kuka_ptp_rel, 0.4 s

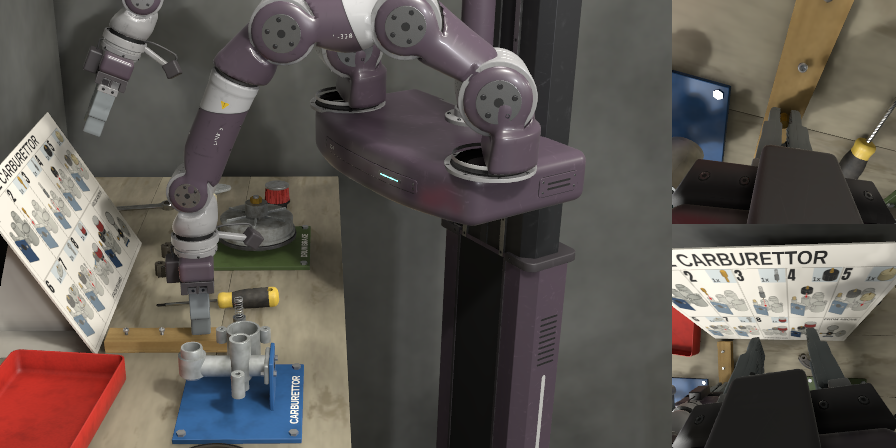R joints 20 11 18 113 1 14 -1, 461 -335 1117, 39 -14 -91, -34 -94 0, 51. L joints -35 52 30 74 1 24 10, 411 -55 859, -1 0 -100, -42 -91 0, 11. Torso joints 809. Base. Camera 935 1192 1583, -48 -79 -39, -85 52 0

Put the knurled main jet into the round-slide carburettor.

L: PTP_REL {A1 1.84, A2 -10.97, A3 -0.46, A4 7.37, A5 -0.03, A6 4.02, A7 18.67}
L: GRIP(0.0)
